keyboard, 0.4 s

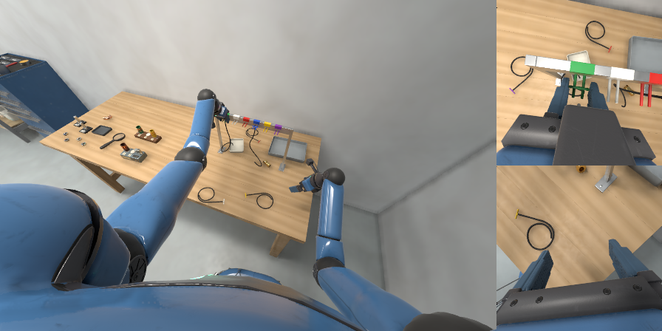R 258 714 436, -29 87 39, 83 2 55, 94. L -133 570 772, 19 85 50, 92 1 -38, 34. Base. Head 12 52. Camera 877, 0 79 62, 100 0 0

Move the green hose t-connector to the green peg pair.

L> z16
